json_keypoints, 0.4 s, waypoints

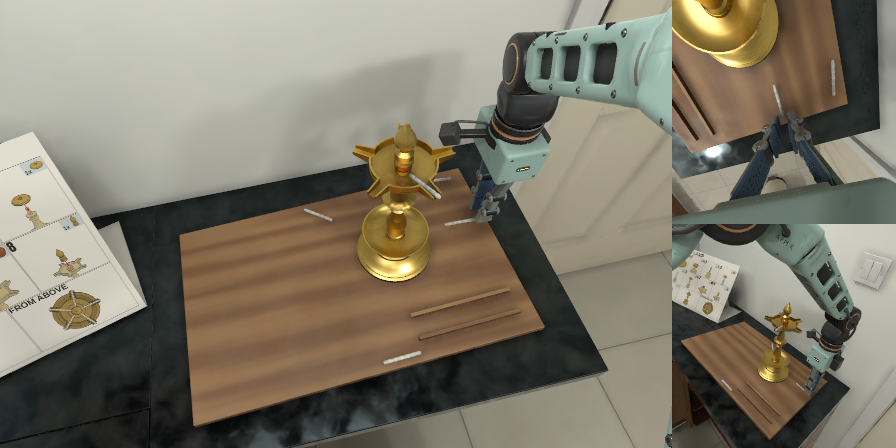R 597 -150 49, 1 1 -100, 100 4 1, 14. Base. Camera 206 119 657, 55 -4 -83, -14 -99 -5
{"arm": {"points": [595.6, -151.0, 169.4, 580.2, -151.1, 49.2, 614.2, -149.6, 49.7]}, "base": [0.0, 0.0, 0.000]}

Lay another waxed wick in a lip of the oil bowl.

{"arm": {"points": [595.7, -150.0, 151.1, 580.2, -150.3, 30.9, 614.1, -148.2, 31.4]}, "base": [-0.1, 0.1, 0.000]}
